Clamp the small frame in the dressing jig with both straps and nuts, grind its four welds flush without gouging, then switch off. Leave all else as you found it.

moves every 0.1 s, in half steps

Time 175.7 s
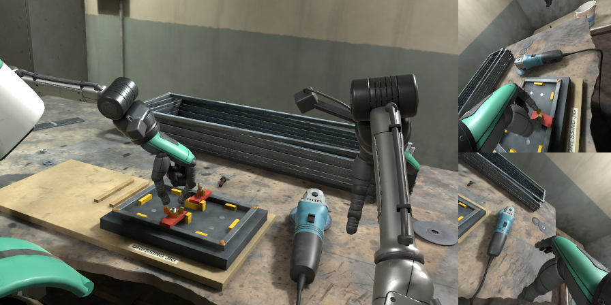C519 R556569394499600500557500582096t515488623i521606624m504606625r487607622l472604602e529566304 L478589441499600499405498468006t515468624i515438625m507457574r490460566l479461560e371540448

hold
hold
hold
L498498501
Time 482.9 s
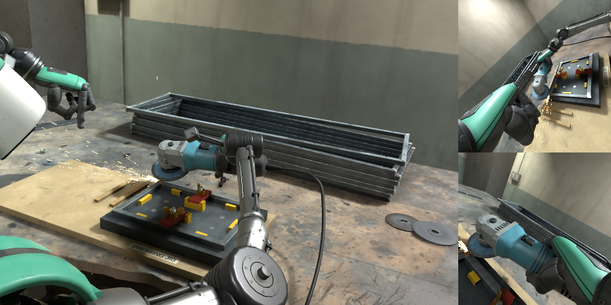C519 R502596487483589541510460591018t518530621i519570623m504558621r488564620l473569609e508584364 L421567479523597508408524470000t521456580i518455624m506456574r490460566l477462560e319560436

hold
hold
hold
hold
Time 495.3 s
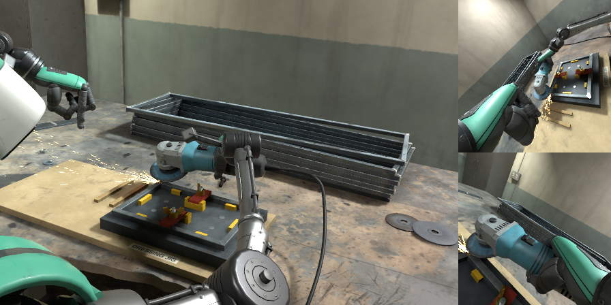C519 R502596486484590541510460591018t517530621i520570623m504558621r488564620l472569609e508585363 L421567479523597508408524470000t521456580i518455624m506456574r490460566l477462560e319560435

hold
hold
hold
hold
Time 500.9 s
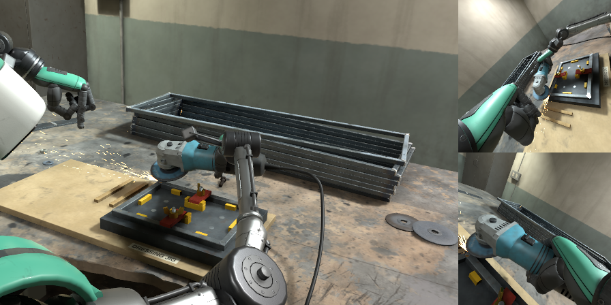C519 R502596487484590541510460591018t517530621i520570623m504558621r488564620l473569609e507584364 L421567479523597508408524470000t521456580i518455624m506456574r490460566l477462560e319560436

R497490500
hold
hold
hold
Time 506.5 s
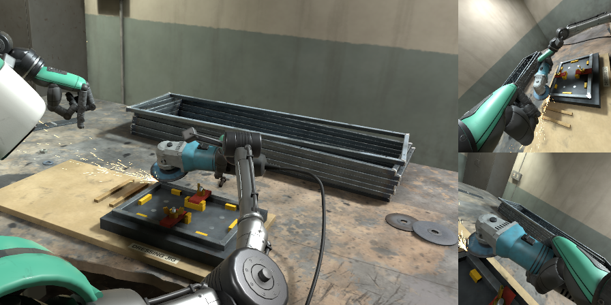C519 R502596486485590541509460591018t518530621i520570623m504558621r488564620l473568609e508585364 L421567479523597508408524470000t521456580i518455624m506456574r490460566l477462560e319560435

R500490494
hold
hold
hold
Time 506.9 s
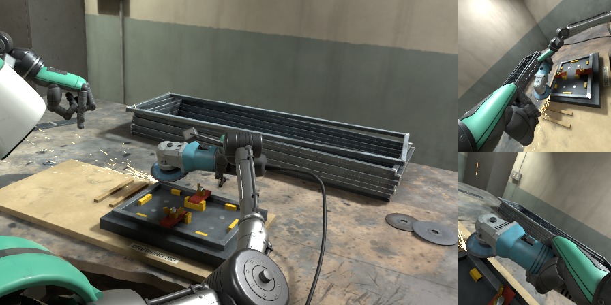C519 R502596486485590541509460591018t518530621i520570623m504558621r488564620l473569609e508585363 L421567479523597508408524470000t521456580i518455624m506456574r490460566l477462560e319560436

hold
hold
hold
hold
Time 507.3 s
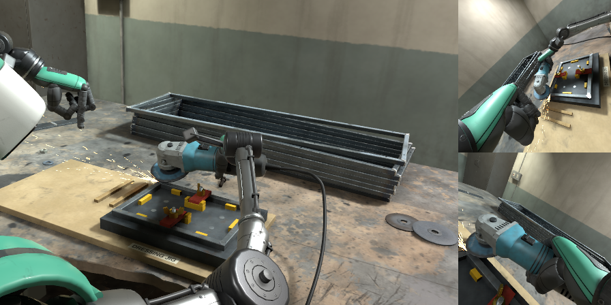C519 R502596486485590541509460591018t518530621i520570623m504558621r488564620l473569609e508585363 L421567479523597508408524470000t521456580i518455624m506456574r490460566l477462560e319560436

hold
hold
hold
R497490497
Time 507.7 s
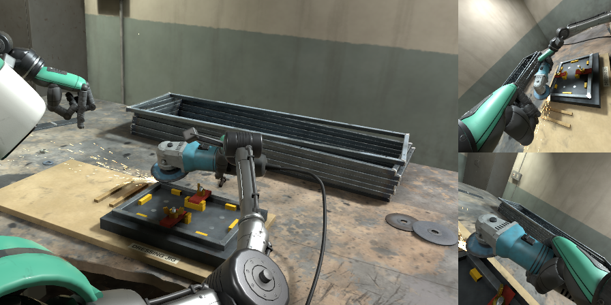C519 R502596486485590541509460591018t518530621i520569623m504558621r488564620l473569609e508585363 L421567479523597508408524470000t521456580i518455624m506456574r490460566l477462560e319560436

hold
R497490500
R496490501
R497490503
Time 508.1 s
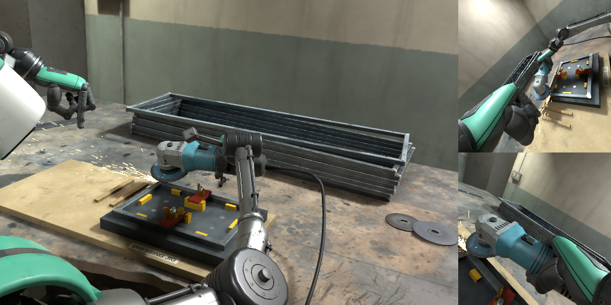C519 R502596487485590541509460591018t518530621i520570623m504558621r488564620l473569609e508584364 L421567479523597508408524470000t521456580i518455624m506456574r490460566l477462560e319560435

R496490501t500531488
R497488500
R497490500
R499490498
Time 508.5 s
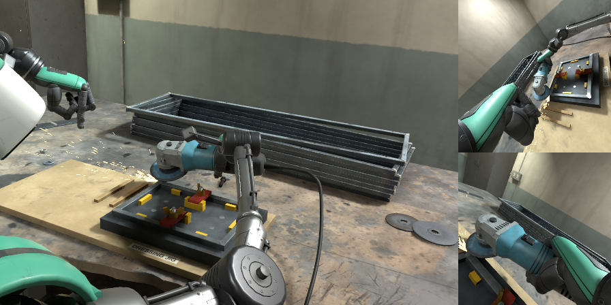C519 R501596487485590541509460591018t518530621i520569623m504558621r488564620l473569609e507584365 L421567479523597508408524470000t521456580i518455624m506456574r490460566l477462560e319560436

hold
hold
hold
hold
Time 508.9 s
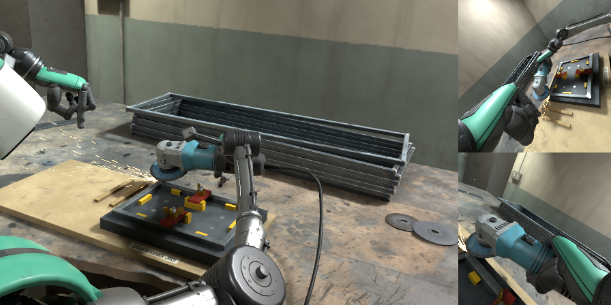C519 R501596487485590541509460591018t518530621i520569623m504558621r488564620l473569609e507584365 L421567479523597508408524470000t521456580i518455624m506456574r490460566l477462560e319560436

R500490497
hold
hold
hold
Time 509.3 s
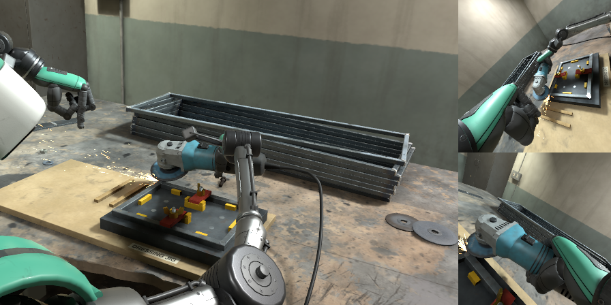C519 R502596488485590541510460591018t518530621i520569623m504558621r488564620l473569609e507584365 L421567479523597508408524470000t521456580i518455624m506456574r490460566l477462560e319560436

hold
hold
hold
hold
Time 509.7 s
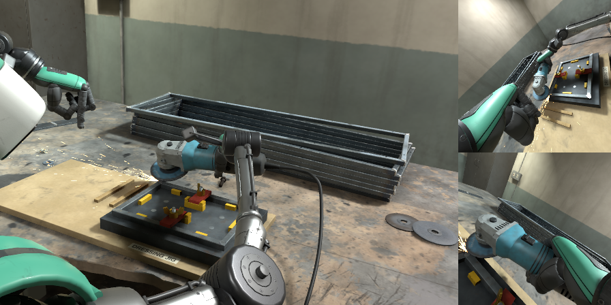C519 R502596488485590541509460591018t518530621i520569623m504558621r488564620l473569609e507584365 L421567479523597508408524470000t521456580i518455624m506456574r490460566l477462560e319560436

hold
hold
hold
hold
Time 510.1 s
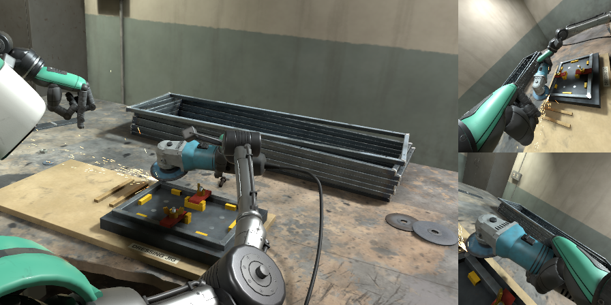C519 R502596488485590541509460591018t518530621i520569623m504558621r488564620l473569609e507584365 L421567479523597508408524470000t521456580i518455624m506456574r490460566l477462560e319560436

hold
R499490496
R500490494
R501490492
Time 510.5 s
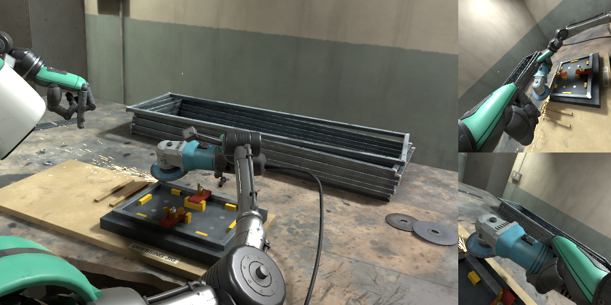C519 R502596487485590541509460591018t518530621i520569623m504558621r488564620l473569609e507584365 L421567479523597508408524470000t521456580i518455624m506456574r490460566l477462560e319560435

R501490492
R501490492
hold
R499490493
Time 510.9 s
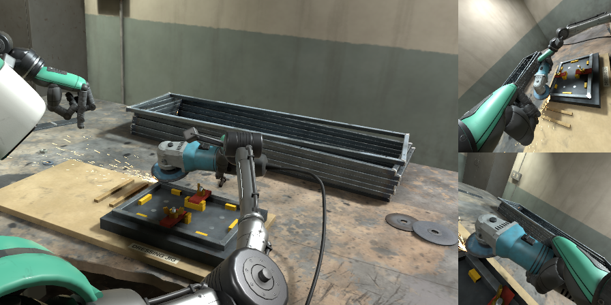C519 R502596486485590541510460591018t518530621i520569623m504558621r488564620l473569609e508585364 L421567479523597508408524470000t521456580i518455624m506456574r490460566l477462560e319560436

hold
R499490496
hold
hold
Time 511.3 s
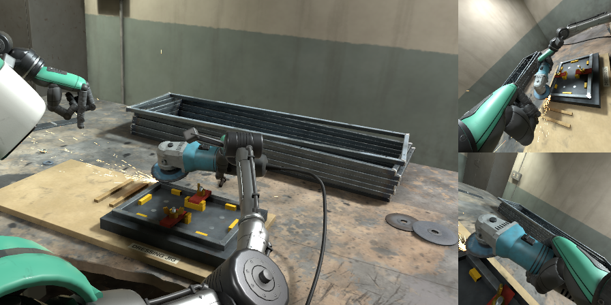C519 R502596486485590541509460591018t518530621i520569623m504558621r488564620l473569609e508585363 L421567479523597508408524470000t521456580i518455624m506456574r490460566l477462560e319560435

hold
hold
hold
hold
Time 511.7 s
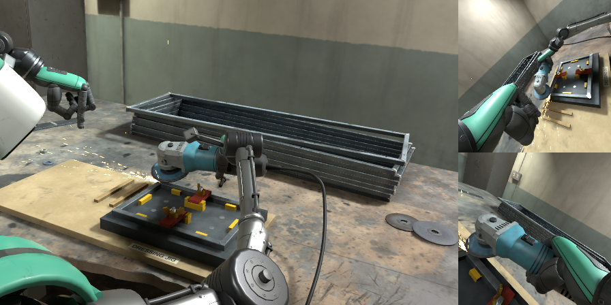C519 R502596486485590541509460591018t518530621i520569623m504558621r488564620l473569609e508585364 L421567479523597508408524470000t521456580i518455624m506456574r490460566l477462560e319560436

hold
hold
hold
hold
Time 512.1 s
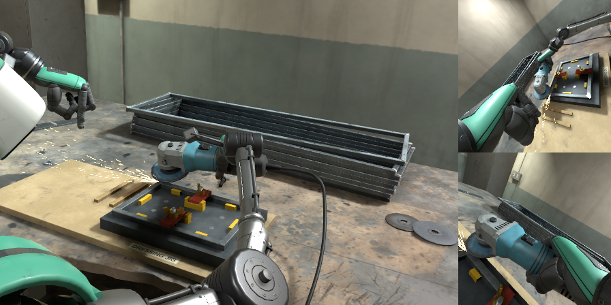C519 R502596486485590541509460591018t518530621i520569623m504558621r488564620l473569609e508585364 L421567479523597508408524470000t521456580i518455624m506456574r490460566l477462560e319560436

hold
hold
hold
hold
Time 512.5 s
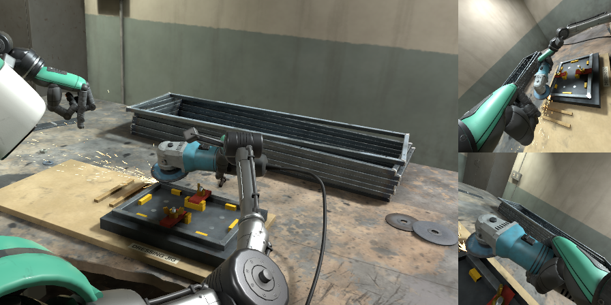C519 R502596486485590541509460591018t518530621i520569623m504558621r488564620l473569609e508585364 L421567479523597508408524470000t521456580i518455624m506456574r490460566l477462560e319560436

R499490498
hold
R497488500
R496488501
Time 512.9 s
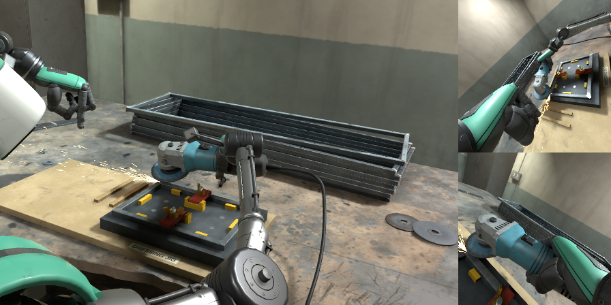C519 R502596487485590541509460591018t518530621i520569623m504558621r488564620l473569609e508584364 L421567479523597508408524470000t521456580i518455624m506456574r490460566l477462560e319560436

R496490501
R496490501
R497490500
hold
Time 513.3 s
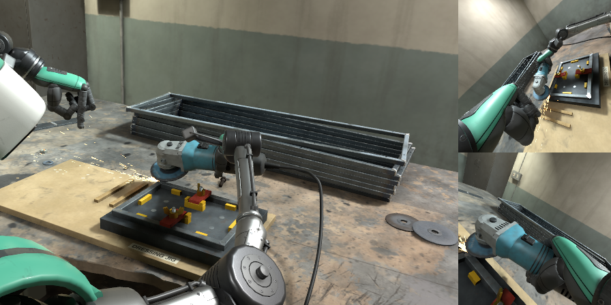C519 R502596487485590541509460591018t518530621i520569623m504558621r488564620l473569609e507584365 L421567479523597508408524470000t521456580i518455624m506456574r490460566l477462560e319560435

R500490497501500502500
R500490494503500503500
R500488494502500506500
R499486496502500509500
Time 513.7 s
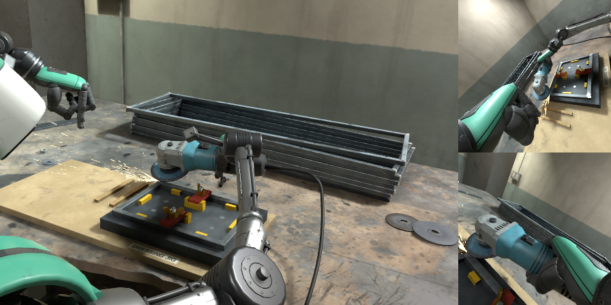C519 R502596487484590541510460591018t517530621i520569623m504558621r488564620l474569609e507585364 L421567479523597508408524470000t521456580i518455624m506456574r490460566l477462560e319560436

R499482496502500509500
R496478495503500510500t501532487l499498500
R498472494503500510500
R500466494503500510500
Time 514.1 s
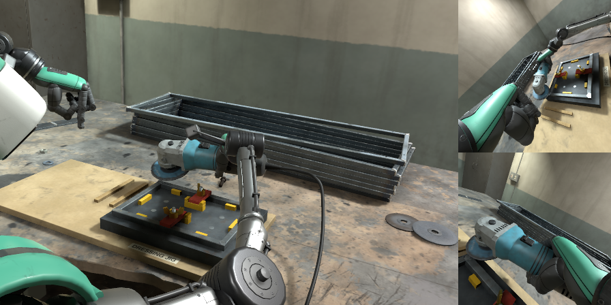C519 R502595487480589542512460591019t516529621i520569623m504558621r488564620l473569609e507585365 L421567479523597508408524470000t521456580i518455624m506456574r490460566l477462560e319560436

R511462488502498509500e507484496
R521462482e513484491
R527460477e515488490
R524462479t503533486l500499500e512492490
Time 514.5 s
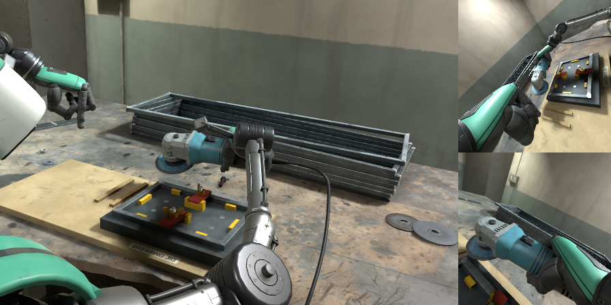C519 R506590485479588541512460591019t516529621i520569623m504558621r488564620l473569609e509582363 L421567479522597508408524470000t521456580i518455624m506456574r490460566l477462560e319560436

R515470484e508492494
Re503496497
hold
R496486495501500507500
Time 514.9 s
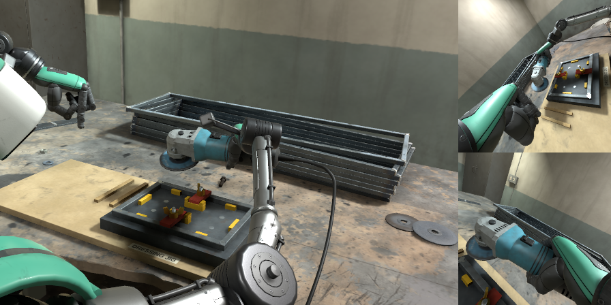C519 R508588484479588542512460591019t516529621i520569623m504558621r488564620l473569609e510581362 L421567479523597508408524470000t521456580i518455624m506456574r490460566l477462560e319560436

hold
hold
hold
R499486496502500509500
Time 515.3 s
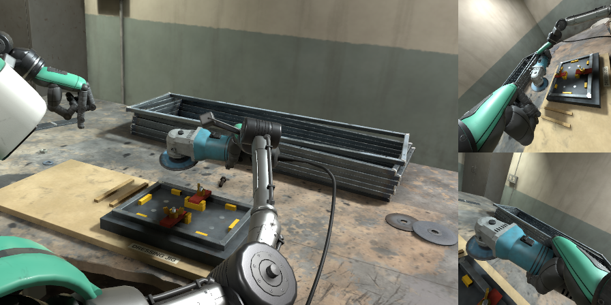C519 R508588484478588541513461591019t516529621i520569623m504558621r488564620l473569609e510581363 L421567479523597508408524470000t521456580i518455624m506456574r490460566l477462560e319560436

hold
hold
hold
hold
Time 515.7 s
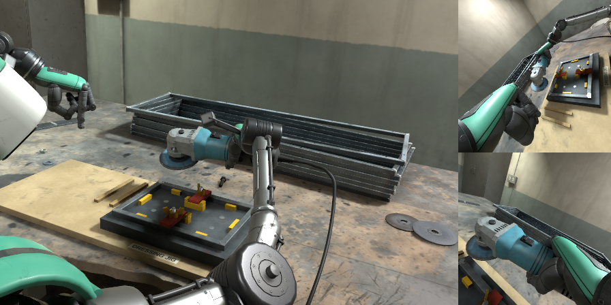C519 R508588484477588542514461591019t516529621i520569623m504558621r488564620l473569609e510581363 L421567479523597508408524470000t521456580i518455624m506456574r490460566l477462560e319560436

hold
hold
Rt504533486l499497500
hold
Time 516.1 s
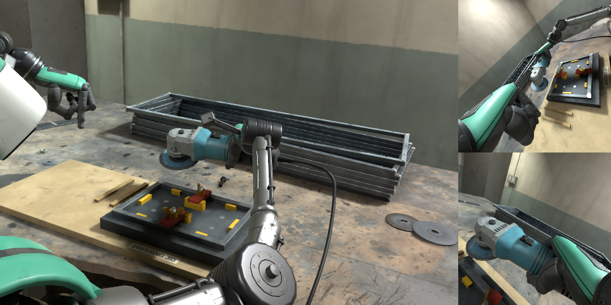C519 R508588484477588541514461591019t516529621i520569623m504558621r488564620l472569609e510581363 L421567479523597508408524470000t521456580i518455624m506456574r490460566l477462560e319560436

hold
Rl500499500
hold
hold
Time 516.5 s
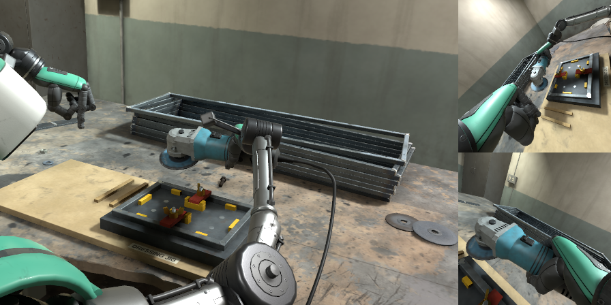C519 R508588484477588541514461591019t516529621i520569623m504558621r488564620l472569609e510581363 L421567479523597508408524470000t521456580i518455624m506456574r490460566l477462560e319560436

hold
hold
hold
hold
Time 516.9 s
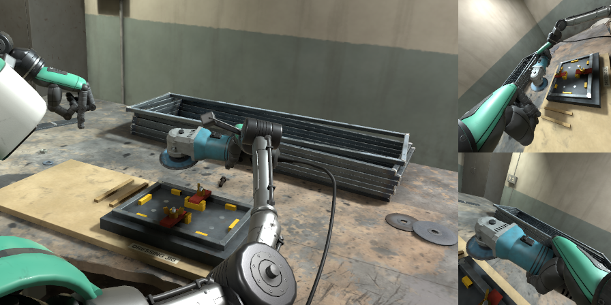C519 R508588484477588541514461591019t516529621i520569623m504558621r488564620l472569609e510581363 L421567479523597508408524470000t521456580i518455624m506456574r490460566l477462560e319560436

hold
hold
hold
hold
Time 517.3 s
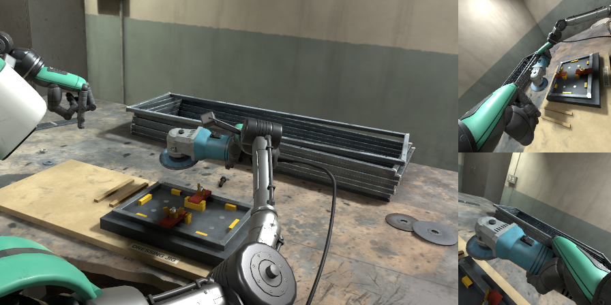C519 R508588484477588541514461591019t516529621i520569623m504558621r488564620l472569609e510581363 L421567479523597508408524470000t521456580i518455624m506456574r490460566l477462560e319560436

hold
hold
hold
hold
